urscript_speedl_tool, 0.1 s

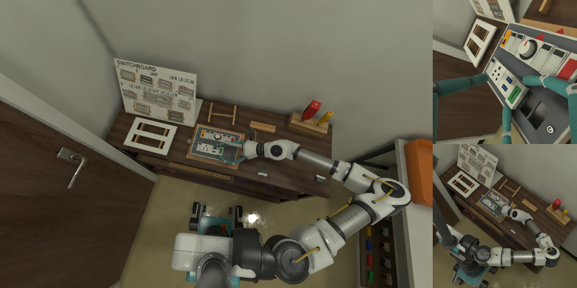R 14 863 303, -81 55 20, 53 83 -14, 61, tips 0 -37 200, 30 22 200, -29 21 199. Base. Camera 954, 0 93 36, 100 1 0

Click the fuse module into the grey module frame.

speedl(in_tool([-0.044, -0.023, -0.002, -1.10, -0.16, 0.07]), a=5)
rq_move(164)
set_thumb([0.000, 0.000, 0.000])
set_index([0.015, -0.020, 0.000])
set_middle([-0.019, -0.016, 0.000])
set_base([0.000, 0.000, 0.00])
